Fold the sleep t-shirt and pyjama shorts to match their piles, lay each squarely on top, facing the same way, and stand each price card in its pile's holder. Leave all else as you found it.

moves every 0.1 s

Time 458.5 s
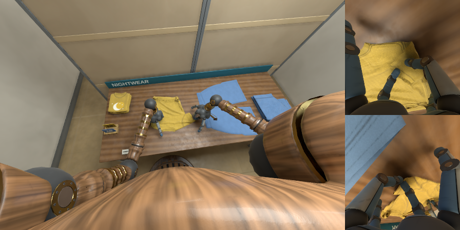C563 R550732360466594494407466485000t500489676i615500677m499506673r384500677e634637284 L463736357502600501407502465025t500521677i646500658m500477679r354500658e437672255

L497500498t500498499m500505497
L497500498t500490495i497500503m500517490r503500503
L497500499t500481489i494500505m500530481r506500505
L497500499500500499500t500477485i491500508m500533476r509500508
L497499498t500484489i492500506m500521484r508500506
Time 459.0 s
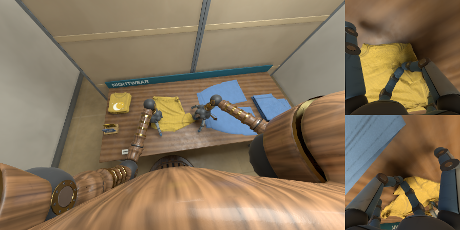C563 R550732360466594494407466485000t500489676i615500677m499506673r384500677e634637284 L461737356503600501407503465000t500510672i639500663m500493670r361500663e437672254

L497499498i492500506m500521485r508500506
L497499498i492500506r508500506
Lt500484489i492500505m500521484r508500505
L497500499501500499500t500482488i492500505m500522484r508500505
L497500498t500481488i495500503r505500503
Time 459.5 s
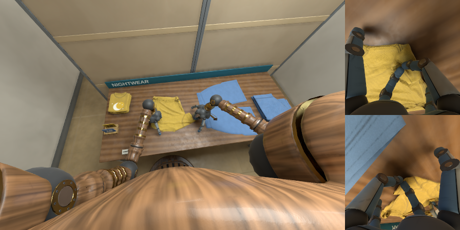C563 R550732360466594494407466485000t500489676i615500677m499506673r384500677e634637284 L460737356504600501407504465000t500511674i627500672m500494670r373500672e437672253

L497499498i494500503r506500503
L498499498t500481487m500524482
L498499498500500499500i495500502r505500502
L497500498i495500502r505500502
Lt500480486i495500502r505500502
